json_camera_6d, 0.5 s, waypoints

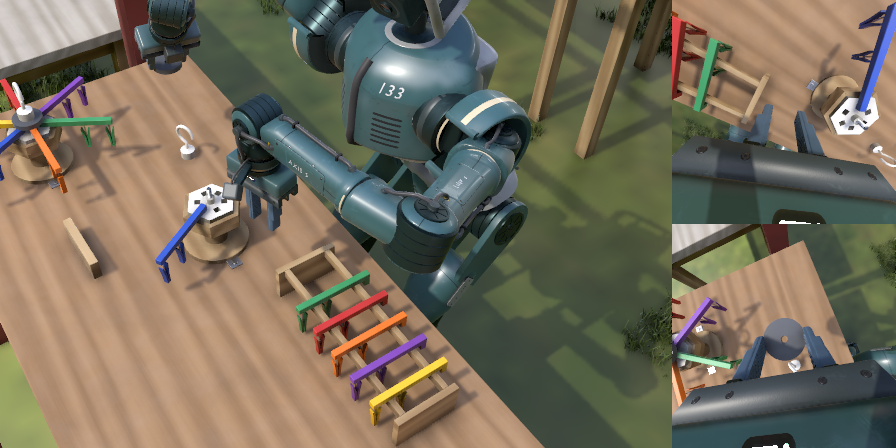R -332 -323 1537, -23 23 95, 91 -30 29, 52. L -119 -13 1304, -2 68 74, -78 -47 41, 32. Base. Camera 1892, 1 -68 -74
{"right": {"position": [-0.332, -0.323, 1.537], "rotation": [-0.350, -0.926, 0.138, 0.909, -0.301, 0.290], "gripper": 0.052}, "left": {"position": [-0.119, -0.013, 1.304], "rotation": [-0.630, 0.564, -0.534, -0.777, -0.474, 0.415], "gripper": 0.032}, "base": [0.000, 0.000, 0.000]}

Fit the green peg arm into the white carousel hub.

{"right": {"position": [-0.331, -0.323, 1.536], "rotation": [-0.355, -0.924, 0.142, 0.908, -0.305, 0.287], "gripper": 0.042}, "left": {"position": [0.001, 0.038, 1.286], "rotation": [-0.794, 0.443, -0.417, -0.608, -0.589, 0.533], "gripper": 0.032}, "base": [0.000, 0.000, 0.000]}
